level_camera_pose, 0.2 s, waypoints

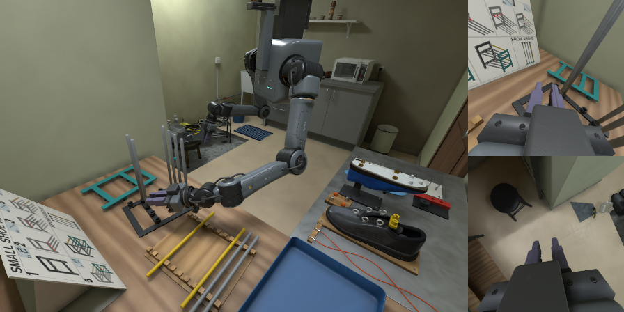R -160 599 1203, -28 96 -10, -51 -6 86, 24. L -272 523 573, -96 24 13, 11 -10 99, 18. Base. Camera 644, 2 51 86, 100 -3 0
R460650551472596490449494586024 L432631393404524513511490599018 B500500500

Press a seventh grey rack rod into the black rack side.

L436634390405531501497489599018
